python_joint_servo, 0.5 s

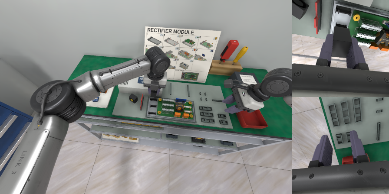R joints 58 77 -51 115 97 -87 -40, 436 -389 151, 7 27 -96, 97 -24 0, 36. L joints 89 3 -87 73 88 -93 -121, 556 -74 146, 0 0 -100, -18 -98 0, 28. Torso joints 278. Camera 230 -6 585, 55 -5 -84, -9 -100 0
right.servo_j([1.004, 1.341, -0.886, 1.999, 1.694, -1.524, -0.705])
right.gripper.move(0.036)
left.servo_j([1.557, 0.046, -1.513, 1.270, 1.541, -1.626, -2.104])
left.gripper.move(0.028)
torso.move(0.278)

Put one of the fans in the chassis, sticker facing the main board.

left.servo_j([1.476, 0.028, -1.578, 1.242, 1.486, -1.530, -2.143])
left.gripper.move(0.000)
